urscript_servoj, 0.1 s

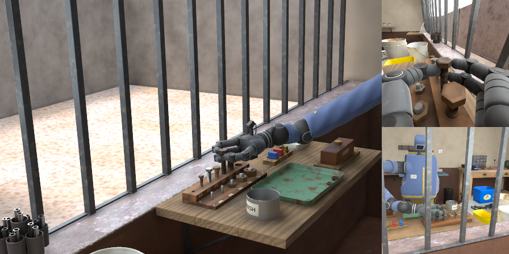R joints 100 20 -124 86 30 24 -167, 872 247 92, 1 100 -9, 100 -2 -6, 14, tips 0 -20 158, 15 20 160, -15 14 159. Torso joints 511. Base. Camera -481 1350 684, 78 -57 -27, -60 -80 -4
servoj([1.7392, 0.3575, -2.1702, 1.5042, 0.5160, 0.4139, -2.9175])
rq_move(231)
set_thumb([0.000, -0.020, 0.158])
set_index([0.015, 0.020, 0.160])
set_middle([-0.015, 0.014, 0.159])
set_torso([0.511])
set_base([0.000, 0.000, 0.0000])

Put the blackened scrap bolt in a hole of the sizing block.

servoj([1.7338, 0.3553, -2.1718, 1.5005, 0.5161, 0.4145, -2.9209])
rq_move(254)
set_thumb([0.000, -0.013, 0.155])
set_index([0.015, 0.014, 0.158])
set_middle([-0.015, 0.009, 0.157])
set_base([0.000, 0.000, 0.0001])
